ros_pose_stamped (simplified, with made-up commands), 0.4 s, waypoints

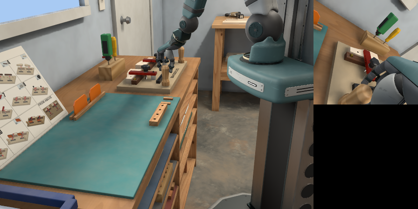R 291 -379 904, 2 -2 -100, 46 -89 3, 23, tips 10 21 124, 19 73 126, 6 45 69. Base. Camera 671 858 1284, -24 -89 -39, -96 27 -3
pose: {position: {x: 0.2911, y: -0.3793, z: 0.9042}, orientation: {x: 0.971, y: 0.239, z: 0.008, w: 0.012}}
gripper: {position: 0.0230}
thumb: {thumb_x: 0.0095, thumb_y: 0.0207, thumb_z: 0.1241}
index: {index_x: 0.0191, index_y: 0.0728, index_z: 0.1260}
middle: {middle_x: 0.0063, middle_y: 0.0446, middle_z: 0.0691}
base: {forward: 0.0000, left: 0.0000, turn_left: 0.000}

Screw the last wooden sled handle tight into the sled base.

pose: {position: {x: 0.2911, y: -0.3794, z: 0.9042}, orientation: {x: 0.971, y: 0.239, z: 0.008, w: 0.012}}
gripper: {position: 0.0020}
thumb: {thumb_x: -0.0010, thumb_y: 0.0378, thumb_z: 0.1238}
index: {index_x: 0.0292, index_y: 0.0566, index_z: 0.1241}
middle: {middle_x: 0.0063, middle_y: 0.0446, middle_z: 0.0683}
base: {forward: 0.0001, left: 0.0000, turn_left: 0.001}
